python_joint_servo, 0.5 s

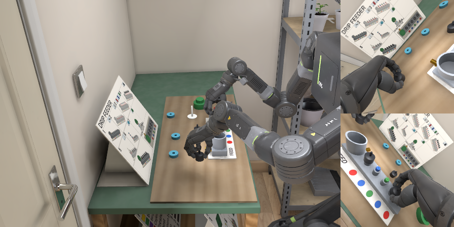R joints 14 16 7 123 29 -99 -10, 427 -260 81, 0 0 -100, 95 31 0, 26, tips 18 24 125, 25 64 125, 7 66 124, -10 43 56, -22 41 51. L joints 75 32 -85 101 45 -66 56, 519 55 89, 0 -1 -100, -94 33 0, 23, tips 15 -27 124, 23 -65 126, 6 -66 125, -10 -43 56, -22 -42 51. Torso joints 299. Base. Camera 565 1095 843, 4 -87 -49, -100 -1 -7
right.servo_j([0.247, 0.277, 0.127, 2.141, 0.502, -1.728, -0.178])
right.gripper.move(0.026)
right.move_thumb(0.018, 0.024, 0.125)
right.move_index(0.025, 0.064, 0.125)
right.move_middle(0.007, 0.066, 0.124)
right.move_ring(-0.010, 0.043, 0.056)
right.move_little(-0.022, 0.041, 0.051)
left.servo_j([1.310, 0.557, -1.483, 1.766, 0.788, -1.145, 0.981])
left.gripper.move(0.023)
left.move_thumb(0.015, -0.027, 0.124)
left.move_index(0.023, -0.065, 0.126)
left.move_middle(0.006, -0.066, 0.125)
left.move_ring(-0.010, -0.043, 0.056)
left.move_little(-0.022, -0.042, 0.051)
torso.move(0.299)
base.move(0.000, 0.000, 0.000)

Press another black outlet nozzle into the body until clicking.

right.servo_j([0.299, 0.323, 0.215, 2.188, 0.513, -1.840, -0.098])
right.gripper.move(0.056)
right.move_thumb(0.015, 0.011, 0.125)
right.move_index(0.024, 0.082, 0.125)
right.move_middle(0.006, 0.081, 0.126)
right.move_ring(-0.010, 0.041, 0.061)
right.move_little(-0.021, 0.040, 0.059)
left.servo_j([1.398, 0.267, -1.486, 1.766, 0.801, -1.337, 1.127])
left.gripper.move(0.009)
left.move_thumb(0.017, -0.044, 0.119)
left.move_index(0.022, -0.057, 0.123)
left.move_middle(0.006, -0.058, 0.122)
left.move_little(-0.021, -0.042, 0.051)
